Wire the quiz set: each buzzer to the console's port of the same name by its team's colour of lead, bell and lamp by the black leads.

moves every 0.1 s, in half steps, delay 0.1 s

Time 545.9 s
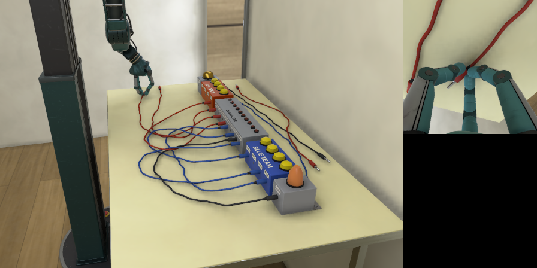C527 R428651666500600501400500491003t500483652i505503650m493504649e420570603

R541428473500534500500
R561432460500544500500
R580446448500554500500
R592464439500558500500
R600484434498558499500
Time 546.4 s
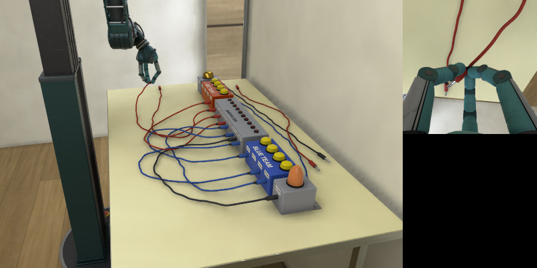C527 R442634657500600501404500528003t500483652i504503650m493504649e426573594

R602496435498556499500
R601508439499556497500
R602518442499554497500
R602530446499552497500
R597538455501550498500
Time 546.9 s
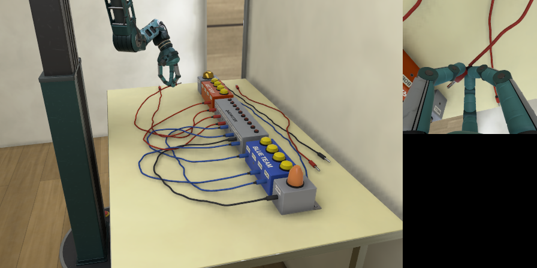C527 R466635642501600501426500567003t500483652i504503650m493504649e432574591

R582542467501542498500
R567542482498532499500
R549540492498522499500
R533534499499516497500
R516520500
